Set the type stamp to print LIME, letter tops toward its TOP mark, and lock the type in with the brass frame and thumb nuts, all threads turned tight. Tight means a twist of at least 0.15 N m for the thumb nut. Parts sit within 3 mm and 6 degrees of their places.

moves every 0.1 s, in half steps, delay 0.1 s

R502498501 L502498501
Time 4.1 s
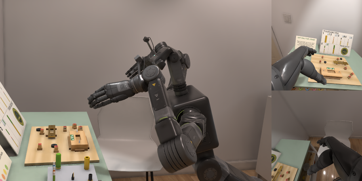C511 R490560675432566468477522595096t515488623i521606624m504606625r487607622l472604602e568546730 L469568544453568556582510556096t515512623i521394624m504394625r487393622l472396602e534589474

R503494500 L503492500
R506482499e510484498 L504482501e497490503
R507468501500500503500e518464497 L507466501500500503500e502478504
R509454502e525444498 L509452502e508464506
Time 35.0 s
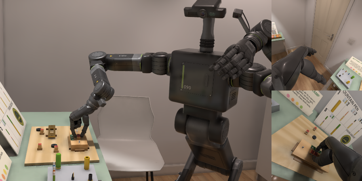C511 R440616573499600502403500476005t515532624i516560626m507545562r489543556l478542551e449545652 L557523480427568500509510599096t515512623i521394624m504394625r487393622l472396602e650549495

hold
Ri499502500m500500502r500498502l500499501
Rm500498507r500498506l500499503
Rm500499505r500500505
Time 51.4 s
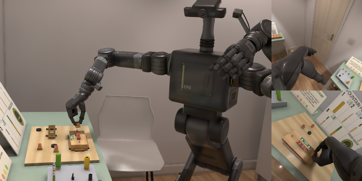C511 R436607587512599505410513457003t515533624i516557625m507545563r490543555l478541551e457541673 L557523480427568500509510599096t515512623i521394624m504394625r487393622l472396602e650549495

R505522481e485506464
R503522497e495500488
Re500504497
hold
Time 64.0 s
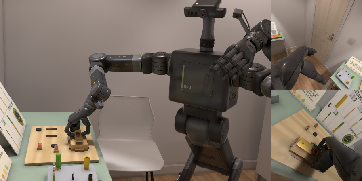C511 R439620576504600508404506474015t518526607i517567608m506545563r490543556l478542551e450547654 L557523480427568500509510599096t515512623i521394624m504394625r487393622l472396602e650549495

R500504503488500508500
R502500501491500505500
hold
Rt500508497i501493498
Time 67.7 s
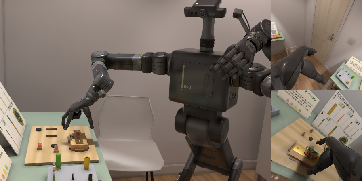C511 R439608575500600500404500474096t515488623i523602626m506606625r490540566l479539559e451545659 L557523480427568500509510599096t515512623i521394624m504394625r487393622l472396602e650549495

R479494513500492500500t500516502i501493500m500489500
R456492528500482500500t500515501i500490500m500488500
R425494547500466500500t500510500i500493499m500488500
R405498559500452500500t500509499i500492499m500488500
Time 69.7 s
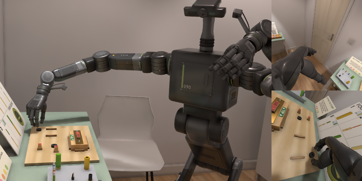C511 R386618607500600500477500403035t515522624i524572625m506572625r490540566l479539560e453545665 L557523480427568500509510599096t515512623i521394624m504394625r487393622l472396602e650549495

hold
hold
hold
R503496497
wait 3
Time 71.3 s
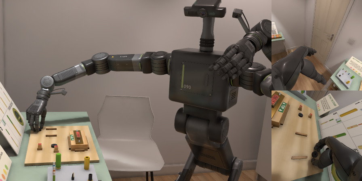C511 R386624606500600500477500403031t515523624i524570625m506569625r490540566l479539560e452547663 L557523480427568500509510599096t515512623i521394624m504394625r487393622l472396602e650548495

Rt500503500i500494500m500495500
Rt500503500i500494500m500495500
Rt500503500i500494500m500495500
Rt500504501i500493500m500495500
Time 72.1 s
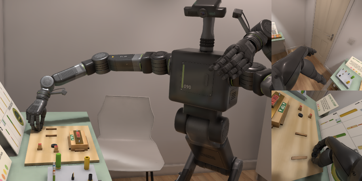C511 R386624606500600500477500403019t515526625i524560626m506562625r490540566l479539560e452547663 L557523480427568500509510599096t515512623i521394624m504394625r487393622l472396602e650549495

R502498501t501509498m500496499
Rr500500497l501500497
R503496500t501509498i499495498m500495498r500500497
R501492498r500500497l500500498
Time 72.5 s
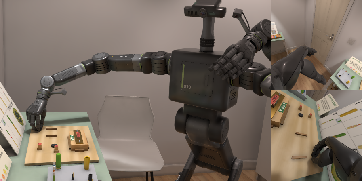C511 R386624606500600500477500403018t515528624i524561626m506561626r490540563l479539557e453547663 L557523480427568500509510599096t515512623i521394624m504394625r487393622l472396602e650548495

R501484498t501510498r500500497l500500498
R501470498r500500497l500501498
R504456498500496500500t501510498l500501498
R510444498500480500500
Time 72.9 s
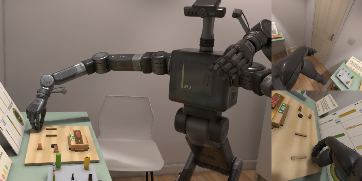C511 R386621606500600500477500403017t515528625i524560626m507561626r490540559l479540554e453547664 L557523480427568500509510599096t515512623i521394624m504394625r487393622l472396602e650548495

R519440495500460500500r500501498l500501498
R537448487500442500500
R555462481500428500500
R569478476500414500500m499495498r499501499l500501499e487498469
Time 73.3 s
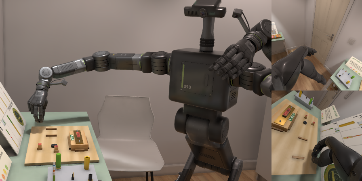C511 R390611605500600500499500400017t515528625i524560626m507561626r491541557l478541552e452545664 L557523481427568500509510599096t515512623i521394624m504394625r487393622l472396602e650548495

R574490476500404500500e484498456
R577496473501398498500
R577498473501396498500r500502499
R576498474501396498500
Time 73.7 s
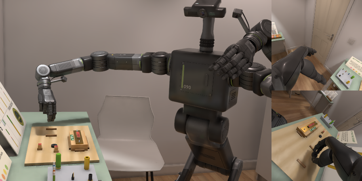C511 R403609601499600500556500417017t515528625i524560626m506561625r490542556l478542551e450544657 L557522480427568500509510599096t515512623i521394624m504394625r487393622l472396602e650548495

R576498474501396498500
R579498474501394498500
R581498474501396498500e492494460
R583498472500404500500
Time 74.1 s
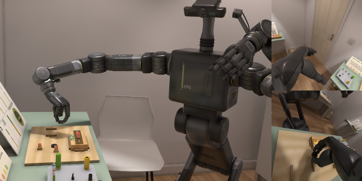C511 R417609597500600500596500472017t515528625i524560626m506561625r490543555l478542551e448546648 L557523480427568500509510599096t515512623i521394624m504394625r487393622l472396602e650549495

R581498474500416500500
R570502478501436498500
R552506484501458498500
R530516491501480498500
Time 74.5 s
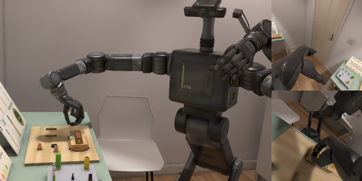C511 R432609592499600500596501528017t515528625i524560626m506561625r490543555l478542551e448545644 L557523480427568500509510599096t515512623i521394624m504394625r487393622l472396602e650549495

R513522497
R504516501
R502506501
hold
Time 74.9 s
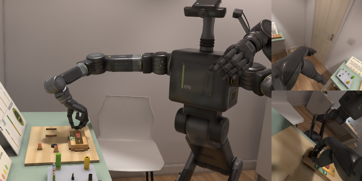C511 R435612591500600500593500537017t515528625i524560626m506561625r490543555l478542551e448546642 L557523480427568500509510599096t515512623i521394624m504394625r487393622l472396602e650549495

hold
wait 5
R503498503495498506500
R505500504490498510500
R505502504
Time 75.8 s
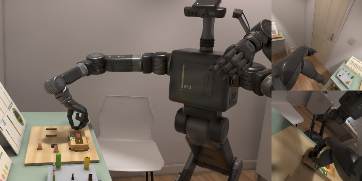C511 R435613591499600500593501537017t515528625i524560626m506561625r490543555l478542551e448546643 L557523480427568500509510599096t515512623i521394624m504394625r487393622l472396602e650549495

R505502504
R503502500499500502500
R502504501
R502506501
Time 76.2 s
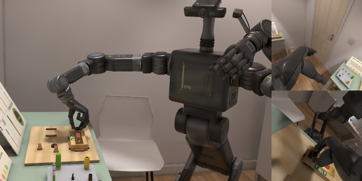C511 R436613591496600495593506537017t515528625i524560626m506561625r490543555l478542551e448546646 L557523480427568500509510599096t515512623i521394624m504394625r487393622l472396602e650549495

R502506501
R502504501
R500502500
hold
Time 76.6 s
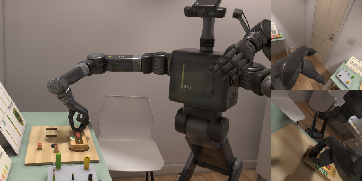C511 R436615591495600495593506537017t515528625i524560626m506560625r490543555l478542551e448546646 L557523480427568500509510599096t515512623i521394624m504394625r487393622l472396602e650549495

R503500500
hold
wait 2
R498498499505516494500t500514496i499495499m500493497
R497498497509534489500t500515496i499494499e497500487
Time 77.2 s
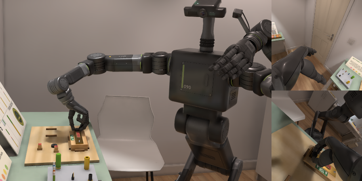C511 R436615591495600495593506537017t516528625i524560626m506560625r490543555l478542551e448546646 L557523480427568500509510599096t515512623i521394624m504394625r487393622l472396602e650549495

R497498497508568491500
R498498499503596497500
R500498500500616500500
R500498500497620500500
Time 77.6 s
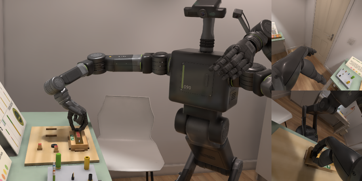C511 R435615591500600501600500499016t515529624i525561626m506561625r490543555l478542551e449546649 L557523480427568500509510599096t515512623i521394624m504394625r487393622l472396602e650549495

R500498500497622500500
R500498500499620502500
R500498500500620500500
R500498503499616502500
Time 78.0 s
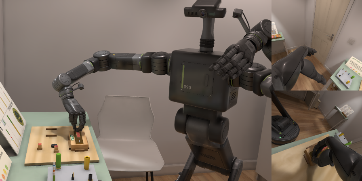C511 R435615591500600501569501427016t515529624i525561626m506561625r490543555l478542551e454544668 L557523481427568500509510599096t515512623i521394624m504394625r487393622l472396602e650549495

R500498503499602502500
R502498501499584502500t502513496i498493497m500491496
R500500500499572502500
R500500500499570502500
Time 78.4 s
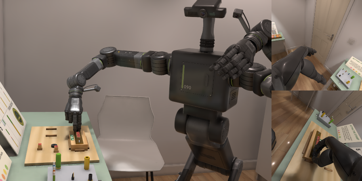C511 R435615591500600501507501400016t514530624i524561626m506561626r490543555l478542551e461540680 L557523480427568500509510599096t515512623i521394624m504394625r487393622l472396602e650549495

R502498501500568500500
R503498500500566500500
R503498500500568500500
R503498500500572500500
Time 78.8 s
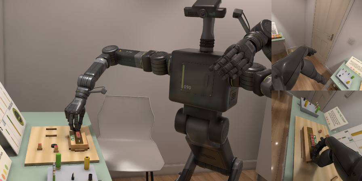C511 R435615591500600501463501407016t515529624i524561626m506561625r490543555l478542551e463538683 L557523480427568500509510599096t515512623i521394624m504394625r487393622l472396602e650549495

R503498500500578500500
R503498500500586500500
R503498500500600500500
R501498498500612500500e455524426
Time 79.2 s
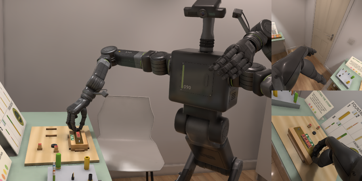C511 R435615591501600500422501437016t515529624i524561626m506561625r490543555l478542551e461540681 L557523480427568500509510599096t515512623i521394624m504394625r487393622l472396602e650549495

R501498498502620501500
R501498498502620501500
R503500500503622500500
R501498498503620500500e467522395
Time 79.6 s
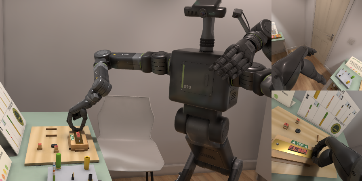C511 R435615591500600499400500508017t515529624i524561626m506561625r490543555l478542551e453545665 L557523481427568500509510599096t515512623i521394624m504394625r487393622l472396602e650549495

R501498498504620498500
R501496498504612498500t502510498i499495499m500494498
R504496498503574497500t501503500i500499500m500498500
R504498498501536498500t500499500i500501500m500501500
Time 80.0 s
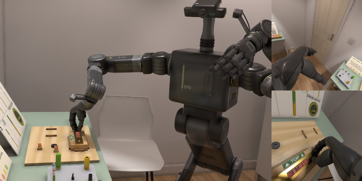C511 R435615591500600499434500575017t514529624i524561626m506561625r490543555l478542551e449549648 L557523480427568500509510599096t515512623i521394624m504394625r487393622l472396602e650549495

R503498500501508498500i500501500
R503498500501488498500t501498499i500502499m500501499
R503498500501450498500t501497500i500502500m500502500
R503498500500412500500t500495500i500507499m500506499r500499502l500499501
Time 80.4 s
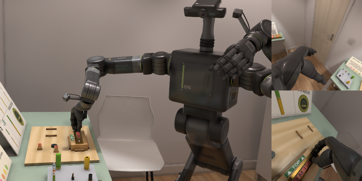C511 R435615591500600500445500583021t514527624i524563626m506563626r490543555l478542551e448550645 L557523480427568500509510599096t515512623i521394624m504394625r487393622l472396602e650549495

R502498501500388500500t500498501m500507500r500498504l500498504e514474577
R503498503500382500500t500499500r500498507l501497504
R503498503500384500500m500501500r500500505l501499505
R502498501499384502500r500500503
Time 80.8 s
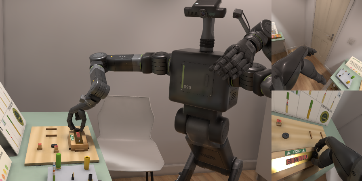C511 R435615591500600500405500533031t515524625i524569625m506571625r490541560l478540554e451546658 L557523480427568500509510599096t515512623i521394624m504394625r487393622l472396602e650549495

R500498503497384500500i499500501r500500502l500500503
R500498503498386499500m500499500r500500502
R500498503498394499500r500500502l500500502
R500498500498404499500i500499500
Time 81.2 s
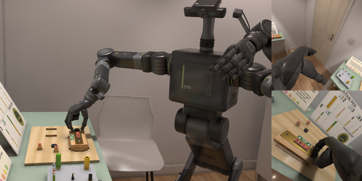C511 R435615591500600501410501457031t515524624i524570626m506570625r490541564l478539558e458542677 L557523480427568500509510599096t515512623i521394624m504394625r487393622l472396602e650549495

R500498500497414500500r500499501
R498498499497424500500r500499501
R497498500497432500500
R497498500500434500500
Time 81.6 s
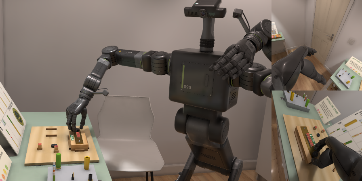C511 R436615591500600501449501414030t515524624i524569626m506569625r490540565l478539559e463539683 L557523480427568500509510599096t515512623i521394624m504394625r487393622l472396602e650549495

R499498502500434500500
R501498498500432500500
R500496497498432499500
R501498496500422500500
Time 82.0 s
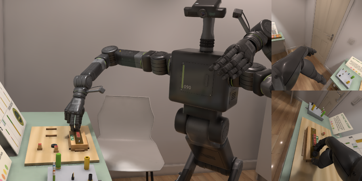C511 R435615591500600501490501401030t515524624i524569626m506569625r490540566l478539559e462539682 L557523481427568500509510599096t515512623i521394624m504394625r487393622l472396602e650549495

R501498498500408500500
R501498498500396500500
R501496498498388499500e458516422
R501498498498386499500
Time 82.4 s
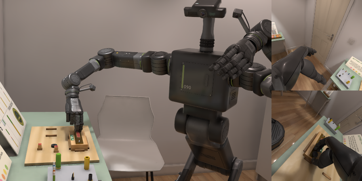C511 R435615591500600501546501411030t515524624i524569626m506569625r490540566l478539559e457542674 L557523481427568500509510599096t515512623i521394624m504394625r487393622l472396602e650549495

R501498498500384500500
R503500500502384501500
R502500501502382501500
R502498501502382501500e481506409
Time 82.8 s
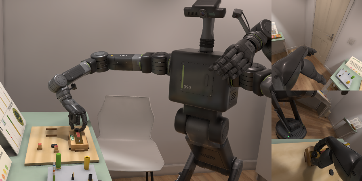C511 R435615591500600499595499467030t515524624i524569626m506569625r490540566l478539559e450546657 L557523480427568500509510599096t515512623i521394624m504394625r487393622l472396602e650549495

R502498501502382501500
R502498501503400503500t500504500i500494500m500495500
R500500503503442503500
R500500503503476503500t500504500i500494500m500495500
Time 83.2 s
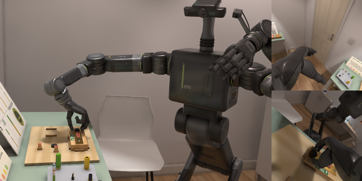C511 R435615591501600499591500541028t515525624i524568626m506568625r490540566l478539559e448547642 L557523480427568500509510599096t515512623i521394624m504394625r487393622l472396602e650549495

Rt500504500i500494499m500495500
Ri500498499m500495500
Rt500499500m500497500
Rt501504499i499496499m500498499
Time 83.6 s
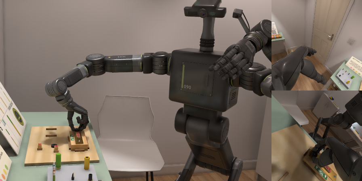C511 R435615591500600500587500550019t514528625i524563626m506562626r490540566l478539559e448547640 L557523480427568500509510599096t515512623i521394624m504394625r487393622l472396602e650549495

Rt502510498i499494499m500496498r500500497l501500498
hold
R500498500500520500500r500500497l501500497
R500498500500564500500t501508498r500500497
R500500500500602500500i499494498r500500497l500500498e507494558
